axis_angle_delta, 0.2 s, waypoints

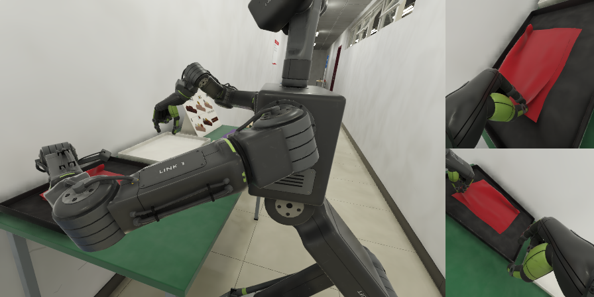R 430 -149 1004, 1 0 -100, 100 0 1, 27, tips 15 18 125, 15 75 125, 6 44 74, -10 40 66, -21 39 59. L 621 88 820, 2 -8 -100, -74 66 -7, 0, tips 15 -39 125, 16 -52 126, 6 -44 63, -10 -41 57, -22 -41 51. Base. Camera 71 618 1235, 18 -93 -33, -98 -21 6

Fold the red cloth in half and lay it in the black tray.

right position: 0.0 0.0 0.0; gripper: 2.7; thumb: 0.0 0.0 -0.1; index: 0.0 0.1 0.0; middle: 0.0 0.0 0.0; ring: 0.0 0.0 0.0; little: 0.1 0.0 -0.1
left position: -1.1 0.3 0.1; rotation: 0.12 0.99 -0.01 0.1; thumb: 0.1 -1.5 -0.5; index: 0.2 1.3 -0.5; middle: 0.0 0.0 0.0; ring: -0.1 -0.1 -0.1; little: 0.0 0.0 0.0
base: 0.0 0.0 0.0
